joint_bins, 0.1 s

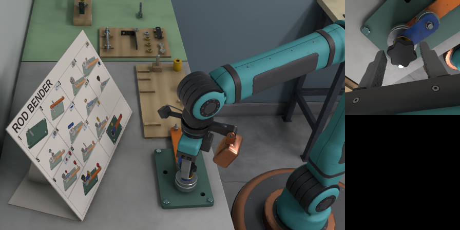R joints -32 -8 108 0 79 -137, 497 272 93, 0 0 -100, -20 -98 0, 53. Camera 517 1015 899, 4 -75 -66, -99 -12 9

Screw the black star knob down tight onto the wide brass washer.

128 128 128 128 128 154 67
